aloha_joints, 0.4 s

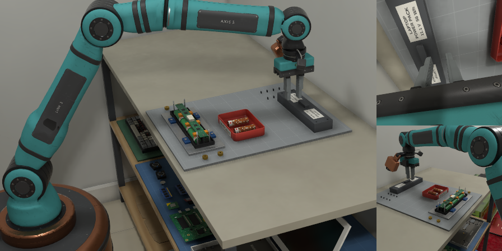R joints 5 28 71 0 82 -110, 923 -75 80, -1 0 -100, -97 -25 1, 26. Camera 541 -1786 898, 3 89 -46, 100 -7 -7
[0.086, 0.480, 1.240, 0.000, 1.428, -1.913, 0.24]

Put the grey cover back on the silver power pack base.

[0.078, 0.544, 1.178, 0.000, 1.419, -1.906, 0.24]
